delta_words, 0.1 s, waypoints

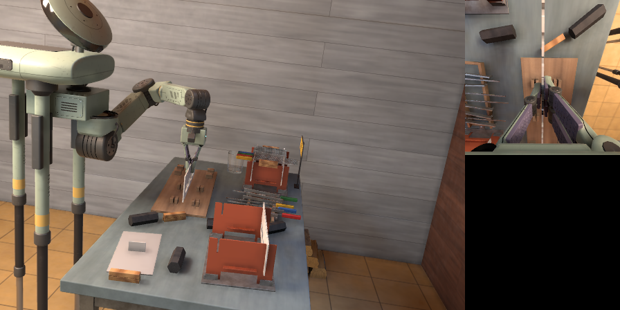R -95 490 1580, -1 100 1, -100 -1 4, 3. Base. Camera 659, 3 26 96, 99 -11 0

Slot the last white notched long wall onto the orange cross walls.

R right 11 up 8 near 29 tipnear 1 close 3 B500500500
